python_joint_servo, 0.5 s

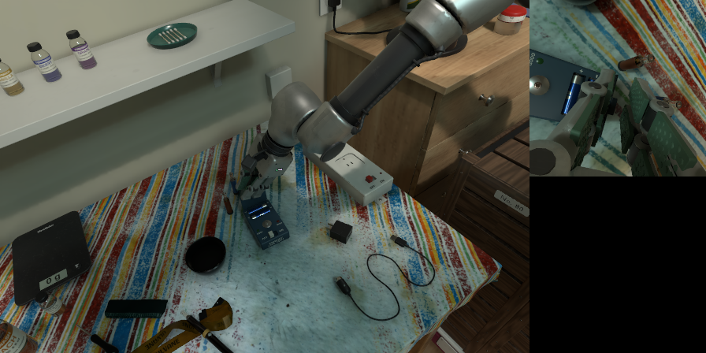R joints -72 56 75 -26 21 6, 614 670 89, 30 41 -86, 95 -10 28, 18. Camera 105 858 663, 64 -29 -71, -52 -84 -13
arm.servo_j([-1.252, 0.985, 1.313, -0.446, 0.366, 0.098])
arm.gripper.move(0.018)

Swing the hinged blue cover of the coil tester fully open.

arm.servo_j([-1.234, 0.999, 1.272, -0.362, 0.384, 0.007])
